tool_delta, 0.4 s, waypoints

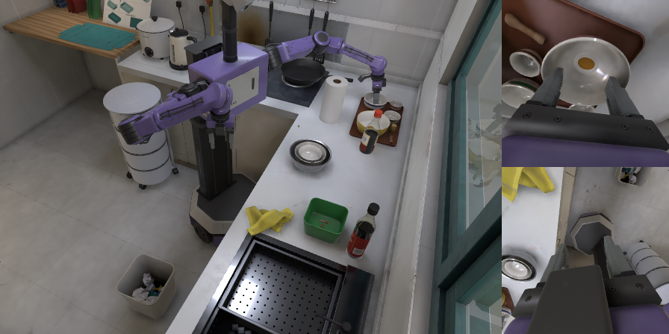R -94 823 952, 0 100 0, -100 0 -1, 60. L 725 1048 1626, 20 98 -5, 25 0 97, 69. Base. Camera 1899, 1 70 71, 100 -2 0

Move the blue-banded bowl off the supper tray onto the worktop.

R501499500500500500500 L501501512500500500525 B500500501
